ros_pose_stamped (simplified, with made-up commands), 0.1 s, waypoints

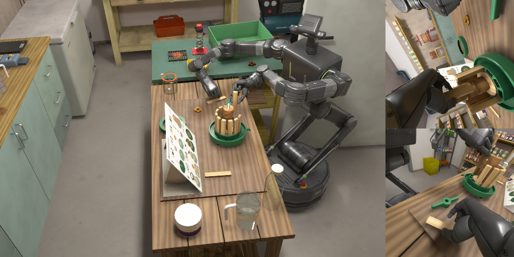R 454 -299 61, -36 3 -93, 7 100 0, 16, tips 15 25 125, 16 70 126, 6 43 74, -10 40 66, -21 39 60. L 514 -33 203, 73 59 -36, -63 78 -1, 9, tips 15 -30 124, 16 -63 125, 7 -45 63, -10 -43 56, -22 -42 51. Base. Camera 1410 1123 1286, -36 -66 -66, -86 51 -4
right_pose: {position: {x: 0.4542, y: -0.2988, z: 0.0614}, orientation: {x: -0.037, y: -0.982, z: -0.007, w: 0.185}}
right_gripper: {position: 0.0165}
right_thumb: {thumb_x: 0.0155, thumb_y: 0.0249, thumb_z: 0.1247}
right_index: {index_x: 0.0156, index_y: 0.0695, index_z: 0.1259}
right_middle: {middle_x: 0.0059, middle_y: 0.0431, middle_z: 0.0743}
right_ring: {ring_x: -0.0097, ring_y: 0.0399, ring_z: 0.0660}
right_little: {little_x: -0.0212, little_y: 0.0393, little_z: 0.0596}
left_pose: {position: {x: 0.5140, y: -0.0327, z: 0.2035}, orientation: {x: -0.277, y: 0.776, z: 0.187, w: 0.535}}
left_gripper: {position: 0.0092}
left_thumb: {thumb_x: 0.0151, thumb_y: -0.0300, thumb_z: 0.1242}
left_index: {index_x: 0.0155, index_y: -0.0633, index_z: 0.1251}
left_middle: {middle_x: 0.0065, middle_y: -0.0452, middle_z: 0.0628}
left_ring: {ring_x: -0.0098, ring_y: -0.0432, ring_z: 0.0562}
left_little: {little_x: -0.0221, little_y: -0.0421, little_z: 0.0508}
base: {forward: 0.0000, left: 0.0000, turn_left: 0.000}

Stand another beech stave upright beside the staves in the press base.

right_pose: {position: {x: 0.4541, y: -0.2988, z: 0.0616}, orientation: {x: -0.037, y: -0.982, z: -0.007, w: 0.185}}
right_gripper: {position: 0.0172}
right_thumb: {thumb_x: 0.0156, thumb_y: 0.0247, thumb_z: 0.1247}
right_index: {index_x: 0.0152, index_y: 0.0697, index_z: 0.1260}
right_middle: {middle_x: 0.0058, middle_y: 0.0435, middle_z: 0.0738}
right_ring: {ring_x: -0.0097, ring_y: 0.0398, ring_z: 0.0660}
right_little: {little_x: -0.0216, little_y: 0.0386, little_z: 0.0594}
left_pose: {position: {x: 0.5071, y: -0.0387, z: 0.1607}, orientation: {x: -0.239, y: 0.762, z: 0.182, w: 0.573}}
left_gripper: {position: 0.0000}
left_thumb: {thumb_x: 0.0160, thumb_y: -0.0436, thumb_z: 0.1203}
left_index: {index_x: 0.0173, index_y: -0.0503, index_z: 0.1212}
left_middle: {middle_x: 0.0065, middle_y: -0.0443, middle_z: 0.0635}
left_ring: {ring_x: -0.0101, ring_y: -0.0424, ring_z: 0.0570}
left_little: {little_x: -0.0218, little_y: -0.0421, little_z: 0.0507}
base: {forward: -0.0004, left: -0.0003, turn_left: 0.000}
